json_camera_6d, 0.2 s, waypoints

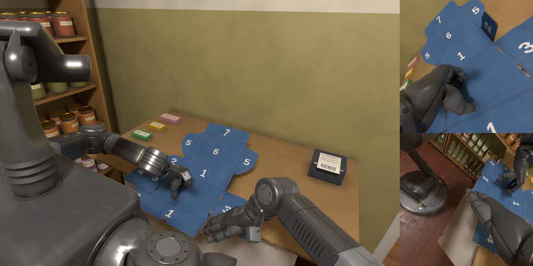R 101 304 604, 17 91 39, -84 -7 54, 28, tips 55 104 74, 27 144 97, 4 151 104, -17 144 98, -39 120 88. L -68 212 821, 0 87 49, -50 42 -76, 60, tips 15 -12 124, 21 -86 125, 4 -87 125, -12 -86 122, -27 -88 109. Base. Camera 1469, 1 -87 -49
{"right": {"position": [0.101, 0.304, 0.604], "rotation": [-0.516, 0.414, -0.750, -0.840, -0.074, 0.537], "gripper": 0.028, "thumb": [0.055, 0.104, 0.074], "index": [0.027, 0.144, 0.097], "middle": [0.004, 0.151, 0.104], "ring": [-0.017, 0.144, 0.098], "little": [-0.039, 0.120, 0.088]}, "left": {"position": [-0.068, 0.212, 0.821], "rotation": [0.865, 0.243, -0.438, -0.501, 0.422, -0.755], "gripper": 0.060, "thumb": [0.015, -0.012, 0.124], "index": [0.021, -0.086, 0.125], "middle": [0.004, -0.087, 0.125], "ring": [-0.012, -0.086, 0.122], "little": [-0.027, -0.088, 0.109]}, "base": [0.000, 0.000, 0.000]}

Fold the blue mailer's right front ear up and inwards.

{"right": {"position": [0.082, 0.279, 0.607], "rotation": [-0.517, 0.413, -0.750, -0.814, 0.036, 0.580], "gripper": 0.030, "thumb": [0.056, 0.105, 0.073], "index": [0.026, 0.144, 0.097], "middle": [0.004, 0.152, 0.102], "ring": [-0.017, 0.145, 0.098], "little": [-0.040, 0.123, 0.085]}, "left": {"position": [-0.071, 0.222, 0.824], "rotation": [0.865, 0.250, -0.436, -0.502, 0.398, -0.768], "gripper": 0.060, "thumb": [0.015, -0.009, 0.124], "index": [0.021, -0.085, 0.125], "middle": [0.004, -0.086, 0.125], "ring": [-0.012, -0.086, 0.122], "little": [-0.028, -0.088, 0.109]}, "base": [0.000, 0.000, 0.000]}
